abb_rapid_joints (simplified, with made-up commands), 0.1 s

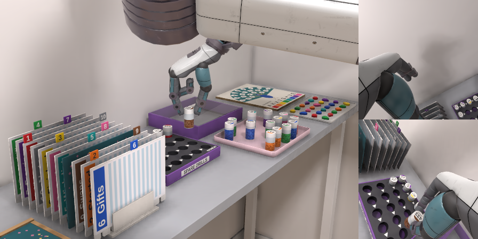R joints 108 45 -86 96 70 -53 22, 826 -129 930, 0 0 -100, 84 54 0, 10, tips 21 36 153, 24 76 155, 9 55 78. L joints 122 24 -55 85 58 -105 47, 831 66 1325, 0 0 -100, -100 0 0, 119, tips 22 14 152, 30 -130 154, 6 -130 154. Torso joints 429. Camera 145 890 1325, 54 -78 -33, -82 -57 0
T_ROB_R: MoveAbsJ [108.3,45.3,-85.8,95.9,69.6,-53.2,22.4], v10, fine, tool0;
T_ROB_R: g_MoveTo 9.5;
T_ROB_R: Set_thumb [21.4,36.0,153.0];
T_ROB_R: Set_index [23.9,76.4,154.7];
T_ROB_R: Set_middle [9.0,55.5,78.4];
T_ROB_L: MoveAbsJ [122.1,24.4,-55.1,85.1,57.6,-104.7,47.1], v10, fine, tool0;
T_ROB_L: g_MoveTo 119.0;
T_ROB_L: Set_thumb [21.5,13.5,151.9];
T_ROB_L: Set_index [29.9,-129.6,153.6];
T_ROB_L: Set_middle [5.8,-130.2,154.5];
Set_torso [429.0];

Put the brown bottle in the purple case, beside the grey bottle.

T_ROB_R: MoveAbsJ [108.9,39.7,-86.2,91.6,70.8,-52.5,19.8], v300, fine, tool0;
T_ROB_R: g_MoveTo 0.0;
T_ROB_R: Set_thumb [23.2,53.2,148.7];
T_ROB_R: Set_index [26.6,59.4,148.9];
T_ROB_R: Set_middle [9.0,55.5,78.3];
